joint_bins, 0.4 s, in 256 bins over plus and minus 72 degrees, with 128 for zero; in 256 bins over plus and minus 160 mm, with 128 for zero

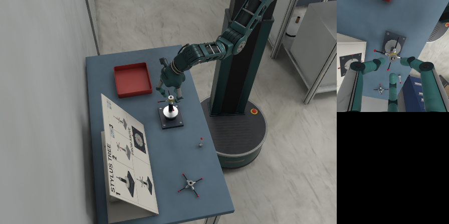R joints 50 35 82 -27 -87 -140, 378 -432 181, 1 0 -100, 10 100 0, 41, tips 0 -29 153, 25 14 152, -25 14 152. Torso joints 811. Base. Camera 1252 -513 1254, -59 4 -81, 6 100 1

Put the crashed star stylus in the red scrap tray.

130 125 123 128 134 132 71 128 128 128 128 128 128 128 128 128 128 128 128 128
